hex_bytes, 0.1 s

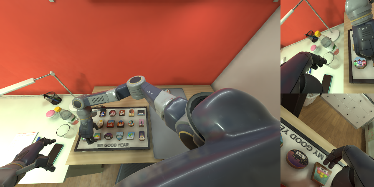R -278 620 160, 2 100 3, 4 3 -100, 50, tips 15 14 124, 24 78 126, 6 79 126, -10 40 60, -22 40 54. L -384 487 42, 0 100 1, 51 0 -86, 96, tips 15 12 123, 21 -106 124, 4 -106 125, -13 -107 122, -28 -104 102. Base. Head -31 52. Camera 673, 0 79 62, 100 0 0

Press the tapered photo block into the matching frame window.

80479781889C7F98087CF800800800800800800800800800800800800800800800800800800800800800000800800800800800800800800800800800800800800800800800800800800
